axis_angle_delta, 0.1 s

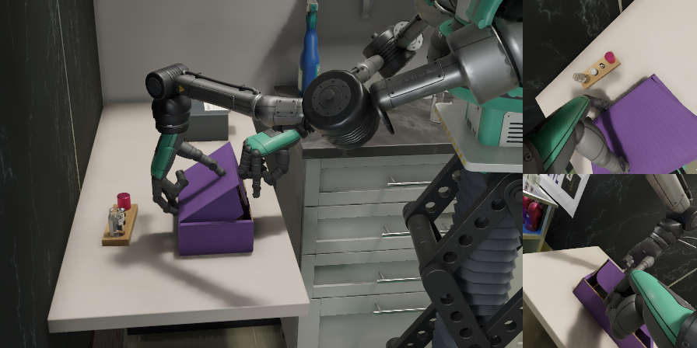R 405 -15 86, 22 16 -96, 83 48 27, 0, tips 21 44 81, 18 48 125, 7 43 75, -10 40 66, -22 39 60. L 518 3 95, -62 -9 -78, -77 -12 63, 96, tips 15 10 123, 24 -104 125, 6 -105 125, -10 -40 66, -21 -39 60. Base. Camera 347 1094 660, 4 -90 -44, -100 -5 2

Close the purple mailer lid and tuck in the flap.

right position: 0.4 -0.4 -0.1; rotation: -0.37 0.84 -0.39 0.6; thumb: 0.0 0.0 0.0; index: 0.0 0.1 0.0; middle: -0.1 0.2 0.1; ring: 0.0 0.0 0.0; little: 0.0 0.0 0.0
left position: -0.4 -0.1 -0.1; rotation: -0.14 0.91 -0.39 0.5; gripper: 8.5; thumb: -0.1 -0.3 0.1; index: -0.1 1.3 0.3; middle: 0.0 0.4 0.1; ring: 0.0 0.0 0.0; little: 0.1 0.0 -0.1
base: 0.0 0.0 0.0
